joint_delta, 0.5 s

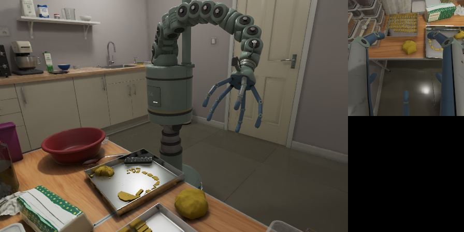R joints -64 23 -18 12 -36 21 -102, 300 606 950, 69 12 -71, -54 -57 -62, 171, tips 0 -91 191, 87 -28 192, 54 75 192, -54 75 192, -87 -28 192. Torso joints 184. Camera 883 944 1174, -66 -68 -32, -71 70 -2

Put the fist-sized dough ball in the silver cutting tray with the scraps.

R533496566511558445523478t500509502i486505502m491487502r509488502l514505502
